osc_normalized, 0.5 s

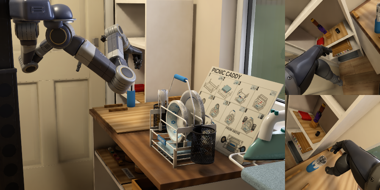R 512 -67 207, 16 4 -99, 94 30 17, 55, tips 15 12 124, 24 82 126, 7 82 125, -10 40 66, -21 39 59. L 405 222 176, 0 0 -100, -100 0 0, 96, tips 15 12 123, 21 -106 124, 4 -106 125, -13 -107 122, -28 -104 102. Base. Camera -526 -1711 530, 54 81 -23, 83 -55 0

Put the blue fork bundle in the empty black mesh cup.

[0.007, 0.079, -0.105, 0.000, 0.000, 0.000, -0.15, 0.000, 0.000, 0.000, 0.000, 0.000, 0.000, 0.000, 0.000, 0.000, 0.000, 0.000, 0.000, 0.000, 0.000, 0.000, 0.000, 0.000, 0.000, 0.000, 0.000, 0.000, -1.00, 0.000, 0.000, 0.000, 0.000, 0.000, 0.000, 0.000, 0.000, 0.000, 0.000, 0.000, 0.000, 0.000, 0.000, 0.000, 0.000, 0.000, 0.000]
